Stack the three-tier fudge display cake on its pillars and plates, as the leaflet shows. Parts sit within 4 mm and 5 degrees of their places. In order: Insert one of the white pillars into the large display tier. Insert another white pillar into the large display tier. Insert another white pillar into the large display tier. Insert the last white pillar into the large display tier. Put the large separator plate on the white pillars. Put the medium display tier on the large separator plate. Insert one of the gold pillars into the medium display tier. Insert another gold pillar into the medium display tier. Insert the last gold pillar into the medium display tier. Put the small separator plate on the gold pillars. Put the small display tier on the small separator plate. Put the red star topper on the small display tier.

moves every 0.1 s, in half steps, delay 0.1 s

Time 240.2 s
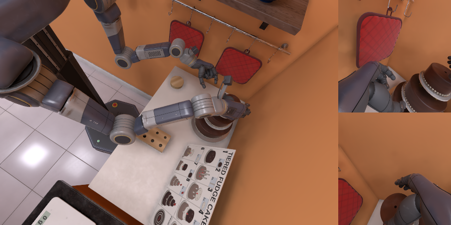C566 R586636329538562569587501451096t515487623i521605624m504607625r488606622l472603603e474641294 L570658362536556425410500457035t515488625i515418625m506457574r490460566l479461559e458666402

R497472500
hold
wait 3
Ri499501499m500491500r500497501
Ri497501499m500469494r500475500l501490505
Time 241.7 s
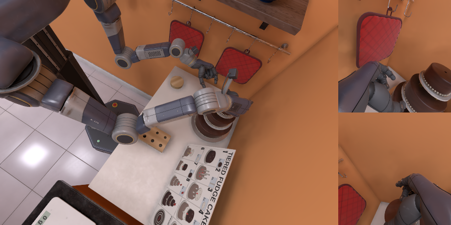C566 R586630330538562569587501451069t515488623i516602625m506543576r490540567l478539563e476638293 L570658362536556425410500457035t515488625i515418625m506457574r490460566l479461559e458666402

Rl501500498
R493500499500498500500t500510502i499496501 L498496499
R474506498498492499500t500518502i499488501l500500499 L495478494500494500500
R451514492498484499500 L491456485500486500500
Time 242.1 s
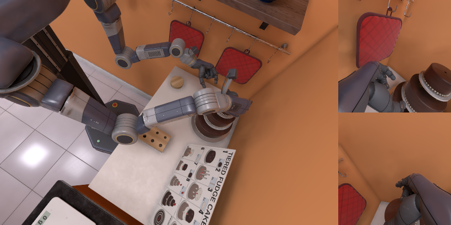C566 R585630330537562569588501452063t515493624i515599626m506544575r490540566l479539560e476638293 L570657362536556425410499456035t515488625i515418625m506457574r490460566l479461559e459666402

R427524486497474500500t500511500i500493499 L488432476500478500500
R411528484497466500500t500510500i500493499 L488416470501472498500
R404530484497464500500t500512500i500491500 L486408469501470498500
R403532485497464500500t500511500i500489500 L488408470500470500500
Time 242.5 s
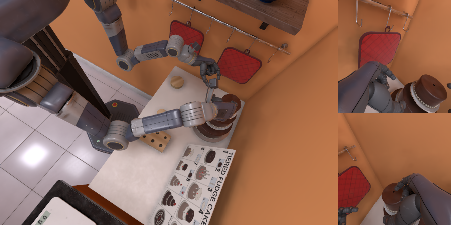C566 R568635327523563574596499471040t515510625i515586626m506544575r490540566l479539559e468646289 L568642357549556433419500441035t515488625i515418625m506457574r490460566l479461559e462665397

R403534488497464500500t500509500i500489500 L489410471500470500500
R405536489497462500500t500508500i500488500 L490418474500472500500
R406540488497462500500t500501499i500497499m500500499 L490438480500480500500e528466444
R409544487497462500500t501508498i501491498m500500497r500500498l500501498 L494458488500488500500
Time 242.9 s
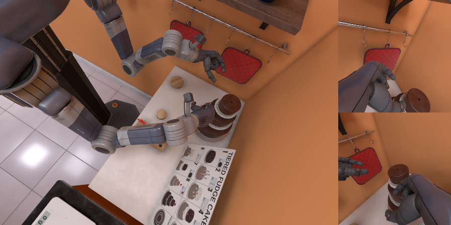C566 R547643324503564576600499497021t515521625i515573626m506544574r490540566l479539559e456654287 L567623351562556445434500425035t515488625i515418625m506457574r490460566l479461559e472658384

R410548489497464500500t500500499i500498500m499500500r501500500l501500500 L496478495500494500500
R412552490497464500500t500505499i500493499m500499500r500500499l501500500
R415558492497462500500t499499501i499500501m500500502r500500501l500500501 L498500503
R418562492497462500500t500503500i500497499m500500501
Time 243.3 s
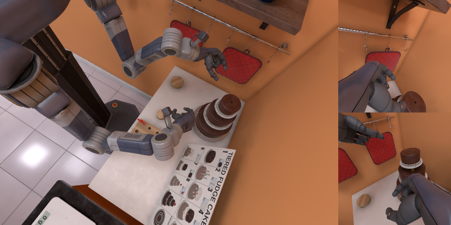C566 R527654322484566574597498523015t515525623i515568625m506543573r490540565l479539559e446660287 L566620350564556447437500423035t515488625i515418625m506457574r490460566l479461559e474654378

R418564492499462502500t500509498i501492498m500501498r500501498l500500498e466512501
R419564493497464500500t500500501i500501500m500501500r500500501l501500500
R421564492497464500500t500497501m500500501r500500501
R421564492496464502500l500500501
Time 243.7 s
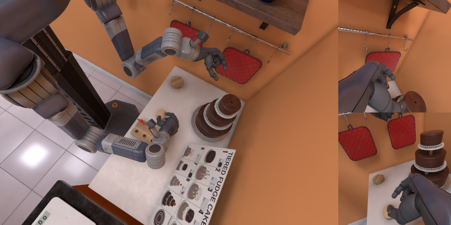C566 R509668319465567566587498549011t515528624i516565624m506544573r490540565l479539559e437663289 L566620350564556447437500423035t515488625i515418625m506457574r490460566l479461559e474654378

R422562493496464502500
R426558494497466500500
R442544496497474500500
R460530497497482500500
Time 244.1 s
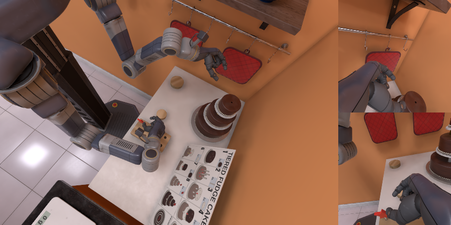C566 R492681317450568554573499569016t515525624i515569625m506543574r490540566l479539559e431665292 L566620350564556447437500423035t515488625i515418625m506457574r490460566l479461559e474654378

R478514498
hold
R499500502
hold
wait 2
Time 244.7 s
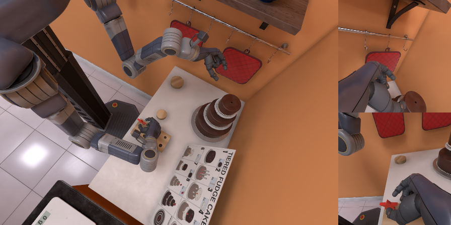C566 R488684317447568550569500573016t515525624i515569625m506543574r490540566l479539559e429666293 L566620350564556447437500423035t515488625i515418625m506457574r490460566l479461559e474654378

R500498503
L500500503
hold
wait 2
Re500496490 L496498502
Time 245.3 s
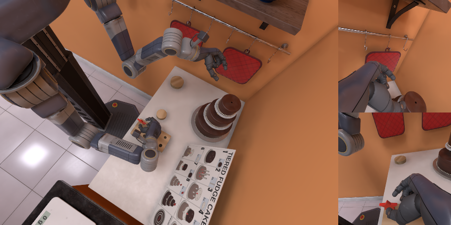C566 R489684317447568550569500573016t515525624i515569625m506543574r490540566l479539559e429666293 L567620350564556447437500423035t515488625i515418625m506457574r490460566l479461559e474654378

Re494494478
Re492494471
Re492492468
Re491490465
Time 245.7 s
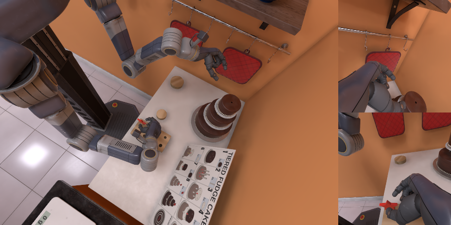C566 R489684317447568550569500573016t515525624i515569625m506543574r490540566l479539559e428665290 L566620351564556447437500423035t515488625i515418625m506457574r490460566l479461559e474654378

Re491490463
Re492488461
Re492484458
Re494480455
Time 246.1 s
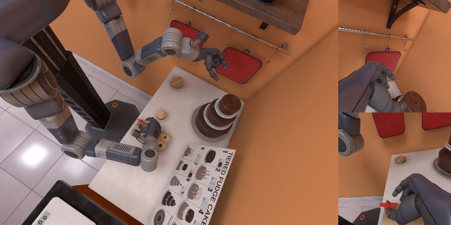C566 R489684317447568550569500573016t515525624i515569625m506543574r490540566l479539559e426663282 L566620350564556447436500423035t515488625i515418625m506457574r490460566l479461559e474655378

Re494478452
Re495476451
R499500502e498480463
Re501488483
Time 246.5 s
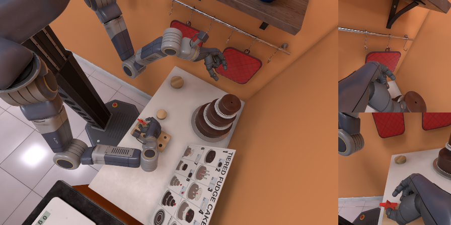C566 R489684317446568550568500573016t515525624i515569625m506543574r490540566l479539559e424658272 L566620350564556447437500423035t515488625i515418625m506457574r490460566l479461559e474655378

hold
hold
R496502505
R490516510
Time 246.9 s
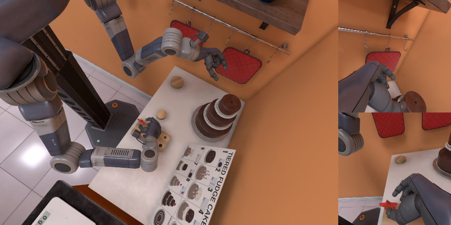C566 R489684317447568550569500573016t515525624i515569625m506543574r490540566l479539559e423657270 L566620350564556447437500423035t515488625i515418625m506457574r490460566l479461559e474654379

R484532518t500505500i500497500
R484536518
R487532513t500505500i500496500
R491518508t500504500i500496500
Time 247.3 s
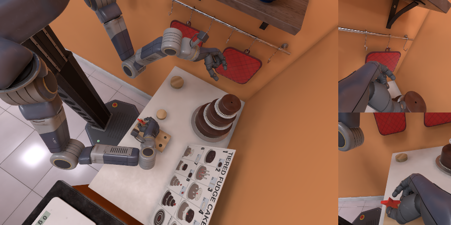C566 R486689320447568551569500573012t515528624i515567625m506543574r490540566l479539559e421659274 L566620350564556447437500423035t515488625i515418625m506457574r490460566l479461559e474654379

Rt500504500
Rt500504500i500496500
Rt500504500i500496500
Rt500504500i500496500
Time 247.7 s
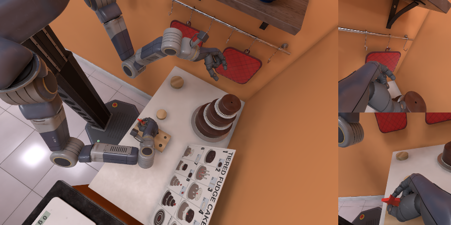C566 R486692320447568551569500573006t515532624i516563625m506543574r490540566l479539559e420660275 L566620350564556447437500423035t515488625i515418625m506457574r490460566l479461559e474654379

Rt499504500i500496500
Rt499504500i500496500
Rt500504500i501496500
Rt500502499i500498499
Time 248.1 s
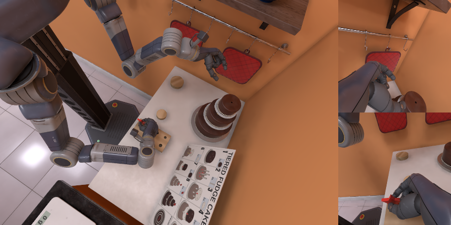C566 R486692320447568551569500573000t515537625i516559626m506543574r490540566l479539559e420660275 L566620350564556447437500423035t515488625i515418625m506457574r490460566l479461559e474654379

Rt501506498i501494498m500500498r500500498l500500499
R499496502t501508497i501492497m500500497r500500497l501500497
R499476502m500500497
R499454502t500508497m500500497r500500497l501501497
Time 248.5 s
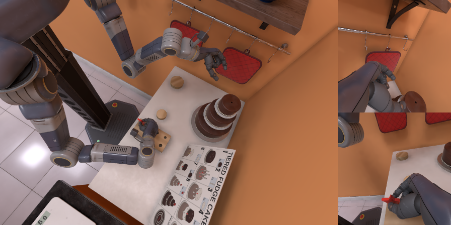C566 R486692320447568551569500573000t515538624i516557625m506543573r490540565l479539558e420660275 L566620350564556447437500423035t515488625i515418625m506457574r490460566l479461559e474654379

R499440502m500500497r500500497
R506434502498504499500m500500497r500500497l500500498e509490479
R528432504500516500500t501508498m500500497r500500497l500500498e516488477
R553434503500528500500e524486478
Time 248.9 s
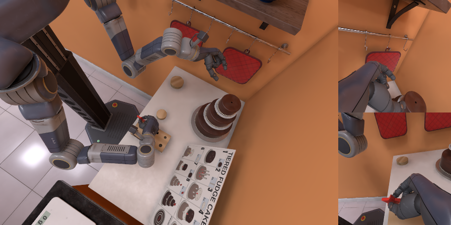C566 R486682320447568550569500572000t515538624i516557625m506544570r490540562l479540555e421659272 L566620350564556447437500423035t515488625i515418625m506457574r490460566l479461559e474654378

R566436506500534500500m500500497r500501497l500501498
R571438507500536500500
R569438508498536499500m500500497l500501498
R568438507498538499500m500500497r499501498
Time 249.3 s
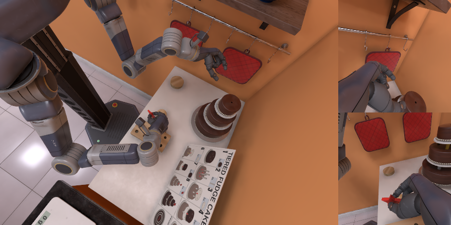C566 R498668321458568560582501557000t515538624i516557625m506544567r490541558l479540553e427656268 L566620350564556447437500423035t515488625i515418625m506457574r490460566l479461559e474654378

R568438507501538498500
R568438507501538498500e536476480
R569438508498536499500m500501499r500502499l500501499
R569440508498536499500
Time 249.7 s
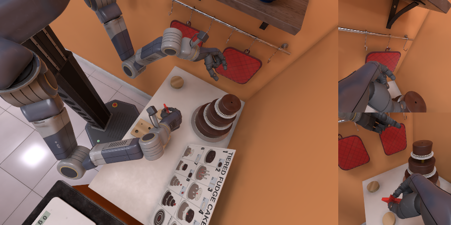C566 R516653323479569569596501529000t515538624i516557625m506544563r490542556l478541551e434652264 L566620350564556447437500423035t515488625i515418625m506457574r490460566l479461559e474654378

R571442509500538500500
R574444509501538498500
R575448510501538498500
R577452509500538500500
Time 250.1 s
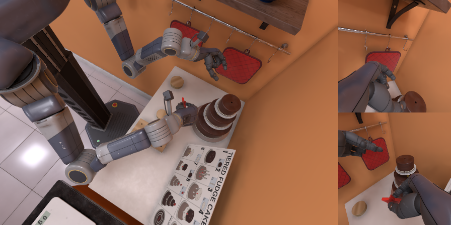C566 R533641324498570572600501502000t515538624i516557625m506545563r490543556l478542550e445645261 L566620350564556447437500423035t515488625i515418625m506457574r490460566l479461559e474654378

R578456510498538499500e564456502
R580460511498538499500
R581464512500538500500
R584464512500538500500
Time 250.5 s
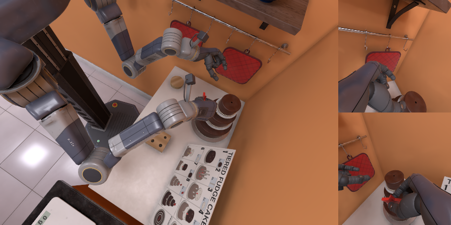C566 R552631326518570569597501474000t515538624i516557625m506545563r490543556l478542550e459636262 L566620350564556447437500423035t515488625i515418625m506457574r490460566l479461559e474655378

R584466512500538500500
R583468511498538499500e565450540
R581468512498536499500e563446546
R577472512500534500500e557450554
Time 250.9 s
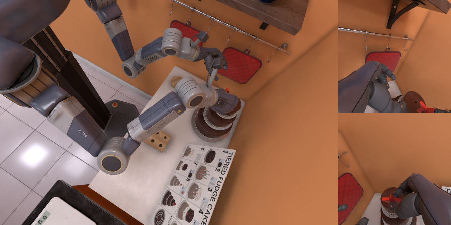C566 R571624328536571561586501449000t515538624i516557625m506545563r490543556l478542550e474626270 L566620351564556447437500423035t515488625i515418625m506457574r490460566l479461559e474655378

R557492508500526500500e539468545
R535512504498518499500
R516516499
hold
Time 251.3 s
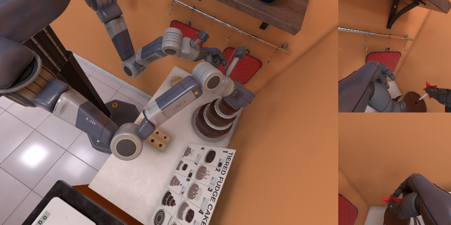C566 R585622329547571553574501433000t515538624i516557625m506545563r490543556l478542550e482619279 L567620351564556447437500423035t515488625i515418625m506457574r490460566l479461559e474655378

hold
hold
hold
hold
